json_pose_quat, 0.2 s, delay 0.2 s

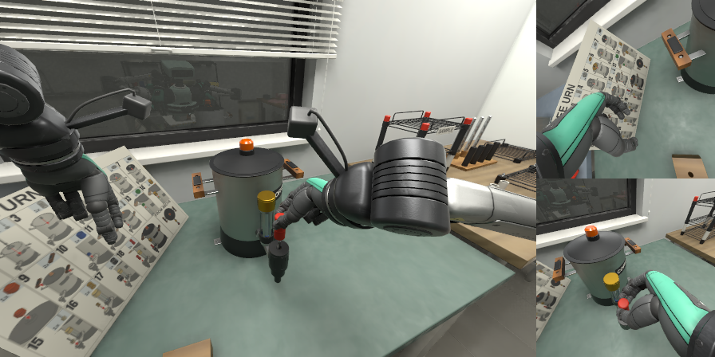R 493 -24 963, 19 59 -78, 93 -37 -6, 14, tips 15 32 124, 23 61 125, 6 61 125, -10 43 56, -22 42 51. L 459 259 971, -22 -18 -96, -75 -60 28, 44, tips 15 -18 125, 23 -77 126, 6 -76 126, -10 -40 66, -22 -39 60. Base. Head 0 12. Camera 221 0 1193, 88 0 -48, 0 -100 0
{"right": {"position": [0.493, -0.024, 0.963], "rotation": [0.207, -0.786, -0.523, -0.257], "gripper": 0.014, "thumb": [0.015, 0.032, 0.124], "index": [0.023, 0.061, 0.125], "middle": [0.006, 0.061, 0.125], "ring": [-0.010, 0.043, 0.056], "little": [-0.022, 0.042, 0.051]}, "left": {"position": [0.459, 0.259, 0.971], "rotation": [0.127, 0.893, -0.427, -0.061], "gripper": 0.044, "thumb": [0.015, -0.018, 0.125], "index": [0.023, -0.077, 0.126], "middle": [0.006, -0.076, 0.126], "ring": [-0.010, -0.040, 0.066], "little": [-0.022, -0.039, 0.060]}, "base": [0.000, 0.000, 0.000], "head": [0.000, 0.216]}

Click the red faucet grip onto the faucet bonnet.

{"right": {"position": [0.493, -0.024, 0.958], "rotation": [0.201, -0.785, -0.526, -0.256], "gripper": 0.000, "thumb": [0.015, 0.047, 0.119], "index": [0.022, 0.054, 0.123], "middle": [0.005, 0.051, 0.121], "ring": [-0.011, 0.043, 0.056], "little": [-0.021, 0.042, 0.051]}, "left": {"position": [0.459, 0.258, 0.970], "thumb": [0.015, -0.017, 0.125], "index": [0.024, -0.077, 0.126], "little": [-0.021, -0.039, 0.059]}}
